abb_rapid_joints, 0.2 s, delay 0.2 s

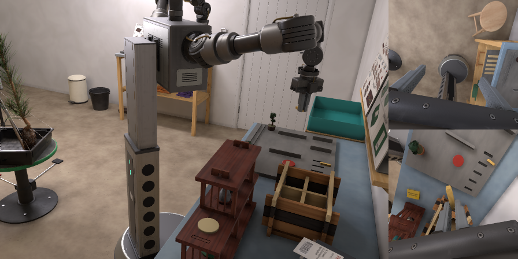R joints 138 68 -134 119 -84 15 -125, 396 -479 322, -1 0 -100, 98 -17 -1, 9. L joints 149 55 -123 135 -80 34 -166, 361 359 424, 0 0 -100, 50 -87 0, 110. Torso joints 882. Base. Camera -506 -1356 732, 41 82 -40, 90 -43 4
T_ROB_R: MoveAbsJ [137.7,68.2,-133.7,118.9,-83.9,15.1,-124.9], vmax, fine, tool0;
T_ROB_R: g_MoveTo 9.0;
T_ROB_L: MoveAbsJ [148.6,54.6,-123.3,135.4,-79.8,33.9,-165.8], vmax, fine, tool0;
T_ROB_L: g_MoveTo 110.0;
Set_torso [881.9];
Set_base [0.0,0.0,0.0];

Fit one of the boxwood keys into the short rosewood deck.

T_ROB_R: MoveAbsJ [137.8,68.3,-133.6,119.3,-84.0,15.0,-124.7], vmax, fine, tool0;
T_ROB_R: g_MoveTo 0.0;
T_ROB_L: MoveAbsJ [148.6,54.7,-123.3,135.5,-79.9,33.9,-165.8], vmax, fine, tool0;
Set_base [0.0,0.0,-13.8];
